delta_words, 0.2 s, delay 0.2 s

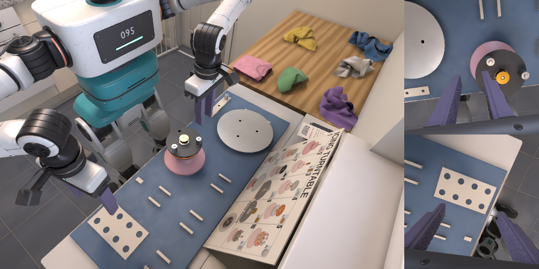R -235 560 235, 0 100 0, -90 0 43, 90. L 28 547 507, 0 100 0, -61 0 -80, 36. Base. Camera 746, 3 78 62, 100 -4 0

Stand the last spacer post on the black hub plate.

R right 0 tipaway 0 L right 35 down 34 away 91 tipaway 0
